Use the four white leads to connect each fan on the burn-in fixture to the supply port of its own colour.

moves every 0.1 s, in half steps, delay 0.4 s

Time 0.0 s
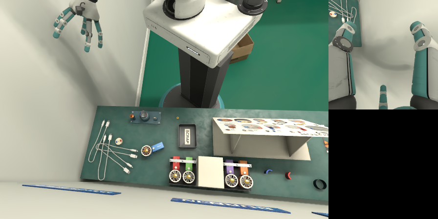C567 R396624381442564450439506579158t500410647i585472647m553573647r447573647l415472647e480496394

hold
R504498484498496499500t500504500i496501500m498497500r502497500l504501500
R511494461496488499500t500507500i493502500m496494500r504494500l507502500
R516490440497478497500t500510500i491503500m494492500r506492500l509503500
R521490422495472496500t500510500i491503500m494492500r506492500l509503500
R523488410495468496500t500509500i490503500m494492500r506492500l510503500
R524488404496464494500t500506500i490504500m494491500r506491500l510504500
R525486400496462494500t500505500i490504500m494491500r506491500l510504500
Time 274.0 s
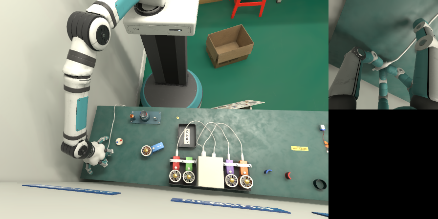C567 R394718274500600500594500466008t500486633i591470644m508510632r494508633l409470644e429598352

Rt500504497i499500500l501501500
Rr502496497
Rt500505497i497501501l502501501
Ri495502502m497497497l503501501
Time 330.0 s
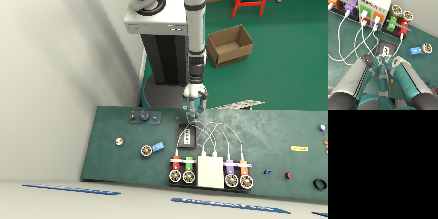C567 R507690313491565425425546549003t500490646i508498647m505507647r495508647l490497646e500550377

R488524465485526462500
R491528464483526461500
R493532465483524461500
R495534465483522461500
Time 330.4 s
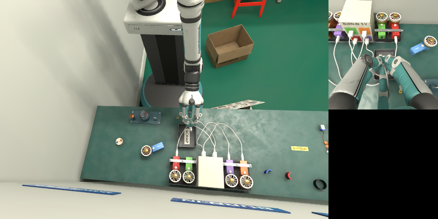C567 R502691305490559420448565555003t500490646i508498647m505507647r495508647l490497646e499554372

R495534465486520460500
R497530471487518462500
R495524474487516469500
R497518481491512475500
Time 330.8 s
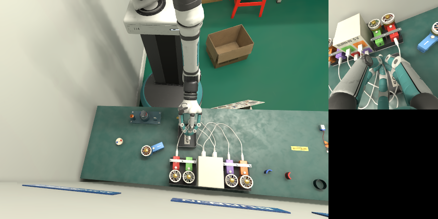C567 R501698296490553416481582554003t500490646i508498647m505507647r495508647l490497646e499564365

R496512488492508482500
R498506495496504490500
hold
hold
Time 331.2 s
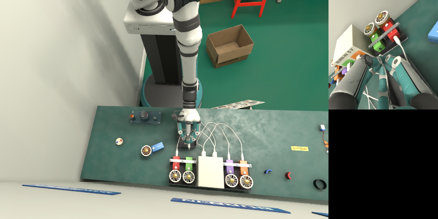C567 R500705289492547412512588546003t500490646i508498647m505507647r495508647l490497646e499574359

hold
hold
R499500493
R497502486
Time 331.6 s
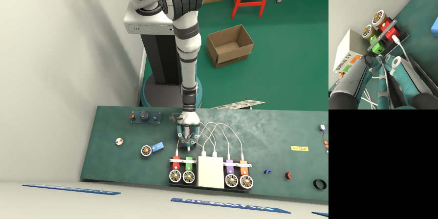C567 R500707287492545411521588542003t500490646i508498647m505507647r495508647l490497646e499578357

R496504483
R496502488
R499502491
R500500494
R498500495
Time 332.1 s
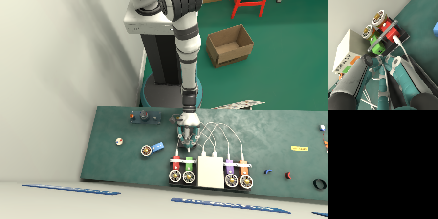C567 R500707285492545411521588542003t500490646i508498647m505507647r495508647l490497646e498579356

R496498494
R498498495
R500498496
R499498497
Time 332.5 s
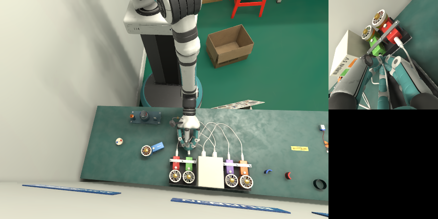C567 R500708283492545411521588542003t500490646i508498647m505507647r495508647l490497646e498580356

hold
hold
R501500498
R501504498
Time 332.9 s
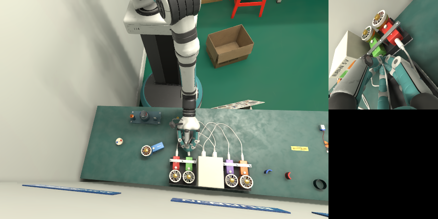C567 R500708281492545411521588543003t500490646i508498647m505507647r495508646l490497646e497580355

R503506499
R503508499
R503508497
R502506494
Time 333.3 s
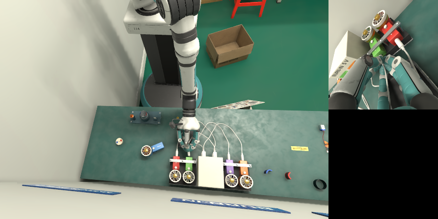C567 R500709281492545411521588543003t500490646i508498647m505507647r495508646l490497646e497580355

R501504487
R499502482
R496500479
R496500479
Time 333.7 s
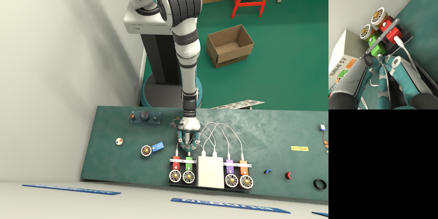C567 R500710281492545411521588542003t500491646i508498647m505507647r494508647l490497646e498582355

R497498480
R500496478
R502498479
R502500479
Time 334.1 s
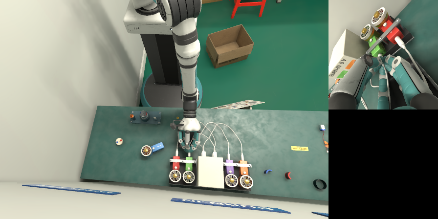C567 R500710280492545411521588543003t500491646i508498647m505508647r494509647l490497646e497582355

R499502480
hold
R497502486
R497500486
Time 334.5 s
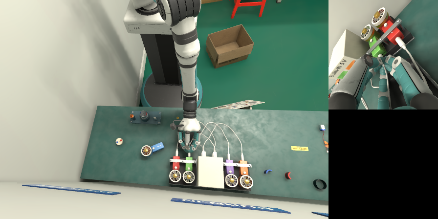C567 R500710280492545411521588543003t500492645i508499647m505508647r494509647l490498646e497582355

hold
hold
R497500492
R498498499
R499498504
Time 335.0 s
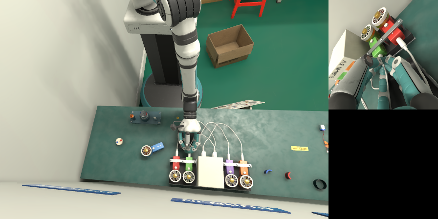C567 R500710279492545411521588543003t500492645i508498647m505508647r494509647l490498646e497582355

R499498508
R500496511
hold
R499496508
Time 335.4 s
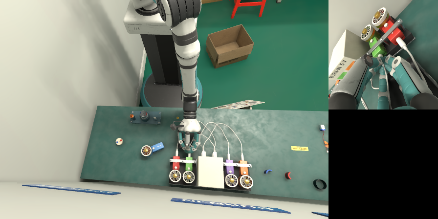C567 R500710280492545411521588543003t500492646i508498647m505508647r494509647l489498646e497582355

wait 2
Rt500503497i493502494m496493494r505493494l507502495
R499494508t500494500i504499498m502502498r499501498l498499499
R499492508t500489501i511496499m507508499r494507499l491497500
R497490507t500489501i511497500m507509500r494508500l489496501
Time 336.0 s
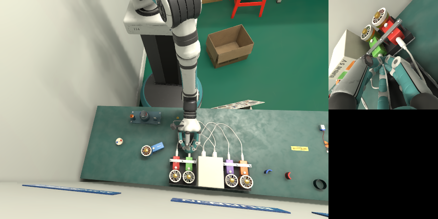C567 R500710280492545411521588542003t500491646i508498647m505508647r494509647l490497646e498582355

R497492503m506507501r494508501
R497494501m503503501r498504501l496498501
hold
R499494504
hold
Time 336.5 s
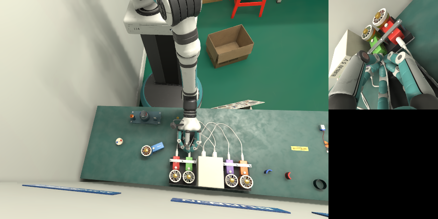C567 R500709281492545411521588542019t500482646i515495646m510514646r490514646l484495646e497581355

R497494503
hold
hold
hold
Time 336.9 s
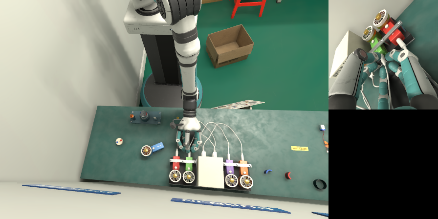C567 R500708281492545411521588542026t500479646i519494646m512517647r488518647l480493647e497580356

R497472501498510499500t500496501i504498501m502503500r498503500l497499500
R496448505497520497500t500492501i508497501m504506500r496505500l493498500
R498432514496526494500t500490500i510497500m506509500r494508500l490497500
R500432526499530493500
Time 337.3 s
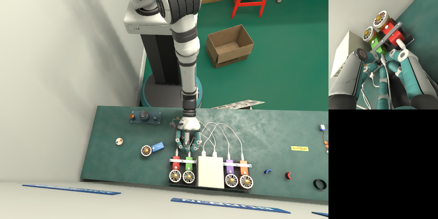C567 R500707281492545411521588542026t500479646i519494646m512517647r488518647l480493647e497579356

R512440546503532493500t500496500
R522454569506532491500
R530466586507530492500t500499500i501499500
R534472591508528490500
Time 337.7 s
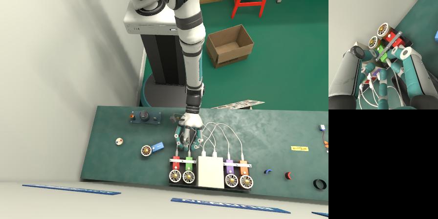C567 R499697283480544412530588537041t500471647i527491647m517523647r484523647l473491647e500572360

R534474591509530489500
R534474591512530487500
R537474590511530483500
R540476587510530480500
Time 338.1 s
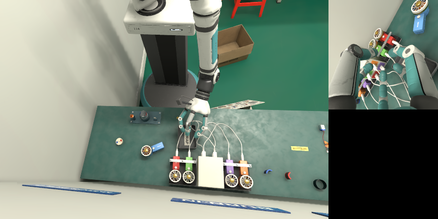C567 R504688298464549421543584533048t500468647i530490646m519526647r482526647l470490647e507561372

R548482584511532478500
R557486577512532477500
R567492570513534473500
R570496567514534471500
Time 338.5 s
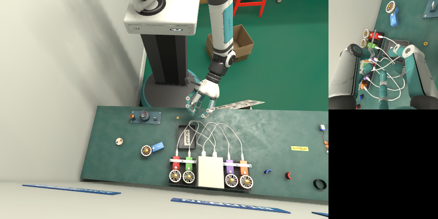C567 R512683318454559433559576527048t500468647i530490646m519526647r482526647l469490647e512552385

R573496564515536469500
R574496562517536468500
R570498561519536469500
R569498560519536469500
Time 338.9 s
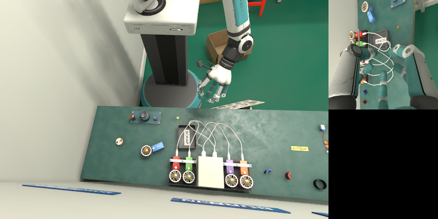C567 R525681334452573450577562516048t500468647i530490646m519526647r482526647l469490647e514546395

R569496558521536470500
R567498557523536470500
R567504553523536470500
R565510548524538473500
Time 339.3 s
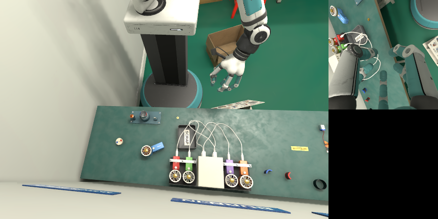C567 R543681350462589475592539498048t500468647i530490646m519526647r482526647l469490647e515544400

R562520540525538476500
R560532533524538477500
R558544523525540480500
R555554518525542482500
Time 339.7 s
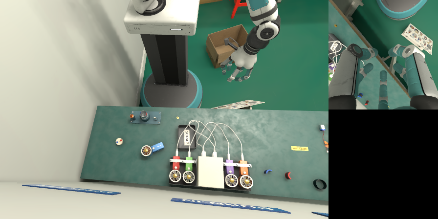C567 R558682363477597498595522477048t500468647i530490646m519526647r482526647l469490647e515544401

R554560515525542482500
R555560514525542482500
R557562514524542484500
R558564517523542486500
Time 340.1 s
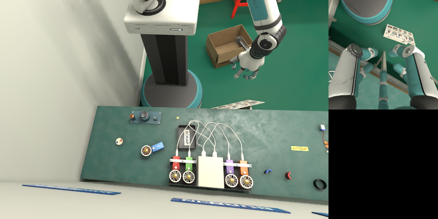C567 R570689369492598518588515456048t500468647i530490646m519526647r482526647l469490647e519549396

R558566517523544486500
R560566516523544486500
R562568517521544485500
R563570519520544487500
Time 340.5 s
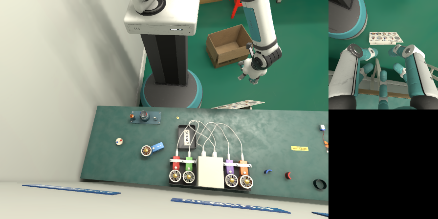C567 R583702373511593534572516433048t500468647i530490646m519526647r482526647l469490647e525561389

R563570521518544488500
R561568520516542487500
R553562517513538490500
R545552516512532492500
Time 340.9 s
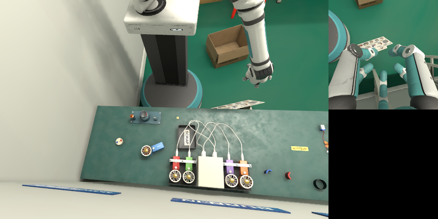C567 R598717377532585542549523416048t500468647i530490646m519526647r482526647l469490647e531576384

R536540512509524493500
R524530510504516495500
R511516504501508496500
R501504503501504498500
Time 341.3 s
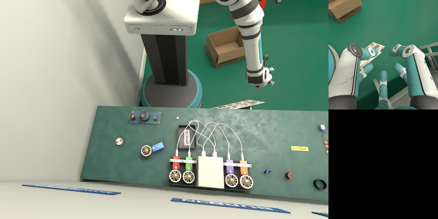C567 R612731381551577539523532408048t500468647i530490646m519526647r482526647l469490647e538594384

hold
hold
hold
R499502502
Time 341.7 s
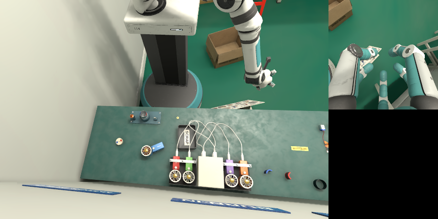C567 R616736382556574537517533407048t500468647i530490646m519526647r482526647l469490647e540599385

R499508502e500514500
R497514501
R497520501e500526500
R500524500e500532500
R497534501e500540500
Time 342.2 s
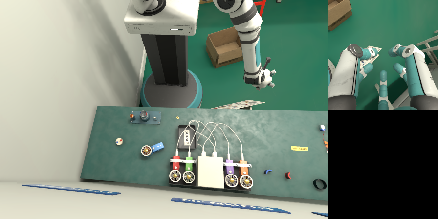C567 R616736382556574537516533407048t500468647i530490646m519526647r482526647l469490647e540599385

R499536502e500544500
R497544501e502550501
R499548502e502554501
R499554502e503560499
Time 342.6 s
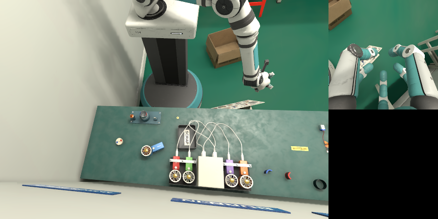C567 R616742382556574537516533407048t500468647i530490646m519526647r482526647l469490647e540604385

R497544501e502550501
R497538501e500544500
R497538501e500544500
R499540502e500546500
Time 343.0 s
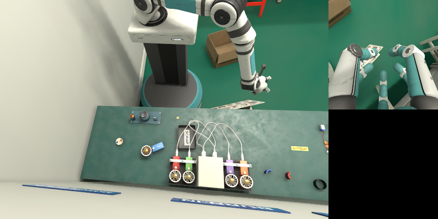C567 R616752382556574537516533407048t500468647i530490646m519526647r482526647l469490647e540614385

R500542500e500548500
R499544502e500550500
R497542501e500548500
R497542501e500548500
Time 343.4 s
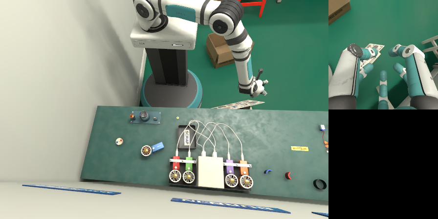C567 R616762382556574537516533407048t500468647i530490646m519526647r482526647l469490647e540624385

R500542500e500550500
R499544502e502550501
R499538502e500544500
R497538501e500544500
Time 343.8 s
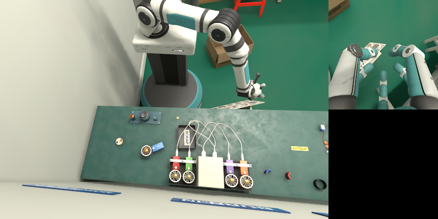C567 R616772382556574537516533407048t500468647i530490646m519526647r482526647l469490647e540634385

R497542501e500548500
R497546501e500550500
R500544500e500552500
R500540500e500548500
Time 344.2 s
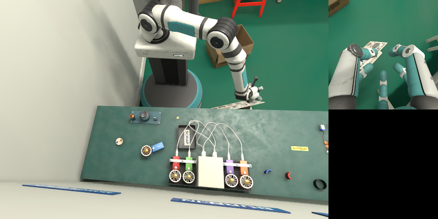C567 R616781382556574537516533407048t500468647i530490646m519526647r482526647l469490647e540644385

R499542502e500546500
R497540501e500546500
R497540501e500546500
R499542502e500548500
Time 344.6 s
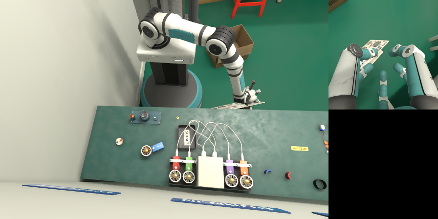C567 R616792382556574537516533407048t500468647i530490646m519526647r482526647l469490647e540654385

R499542502e502548501
R500538500e500544500
R500538500e500544500
R497542501e500548500
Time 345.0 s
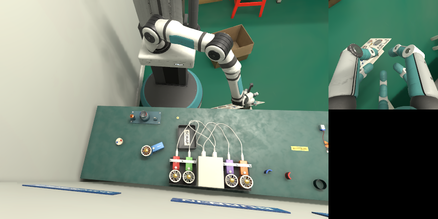C567 R616801382556574537516533407048t500468647i530490646m519526647r482526647l469490647e540663385

R497544501e500548500
R500542500e500548500
R500544500e500550500
R499544502e500548500
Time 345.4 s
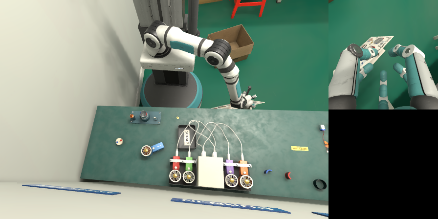C567 R616810382556574537516533407048t500468647i530490646m519526647r482526647l469490647e540672385

R497542501e500546500
R499540502e500546500
R499540502e500546500
R499536502e500542500
